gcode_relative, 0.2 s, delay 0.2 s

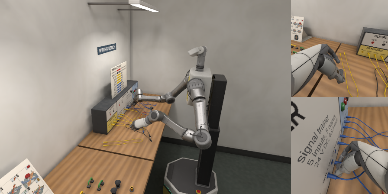R 762 -229 53, 56 28 -78, -2 -93 -36, 0, tips 18 40 122, 20 62 123, 7 48 69, -11 46 61. L 482 397 183, 35 -49 -80, -82 -58 0, 13, tips 16 -31 122, 18 -71 123, 6 -47 80, -11 -43 71. Base. Camera 106 1569 932, 24 -90 -37, -96 -26 2

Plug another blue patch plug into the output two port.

T1 G91 G1 X4.2 Y0.0 Z0.1
T1 M100 (thumb) -0.5 -2.4 1.3
T1 M100 (index) -0.6 2.6 1.7
T1 M100 (middle) 0.0 1.1 -1.7
T1 M100 (ring) 0.0 0.0 -1.7
T2 G91 G1 X0.0 Y0.0 Z0.0 A0.0 B0.0 C0.0 S11.9
